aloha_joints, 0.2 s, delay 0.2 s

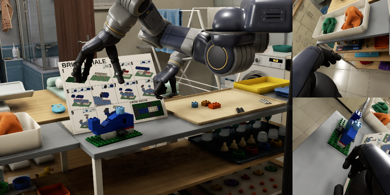R joints 72 73 -88 116 85 -63 -16, 405 -168 105, 0 1 -100, 53 84 1, 19, tips 16 23 106, 17 71 107, 6 43 74, -10 40 65, -21 39 59. L joints -24 101 60 115 -75 -112 -83, 400 332 292, 0 0 -100, -100 0 0, 96, tips 15 12 123, 21 -106 124, 4 -106 125, -13 -107 122, -28 -104 102. Torso joints 578. Base. Camera -101 1174 487, 39 -89 -25, -92 -40 -3
[-0.427, 1.768, 1.042, 2.005, -1.302, -1.952, -1.447, 1.00, 0.015, 0.012, 0.123, 0.021, -0.106, 0.124, 0.004, -0.106, 0.125, -0.013, -0.107, 0.122, -0.028, -0.104, 0.102, 1.254, 1.266, -1.535, 2.028, 1.488, -1.099, -0.288, 0.20, 0.016, 0.023, 0.106, 0.017, 0.071, 0.107, 0.006, 0.043, 0.074, -0.010, 0.040, 0.065, -0.021, 0.039, 0.059, 0.578, 0.000, 0.000, 0.000]

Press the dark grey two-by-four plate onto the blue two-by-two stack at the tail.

[-0.428, 1.767, 1.041, 2.004, -1.302, -1.951, -1.445, 1.00, 0.015, 0.012, 0.123, 0.021, -0.106, 0.124, 0.004, -0.106, 0.125, -0.013, -0.107, 0.122, -0.028, -0.104, 0.102, 1.556, 1.217, -1.588, 1.954, 1.621, -1.157, -0.652, 0.20, 0.017, 0.022, 0.106, 0.017, 0.071, 0.108, 0.006, 0.044, 0.074, -0.010, 0.040, 0.066, -0.021, 0.039, 0.059, 0.578, 0.000, 0.000, 0.000]
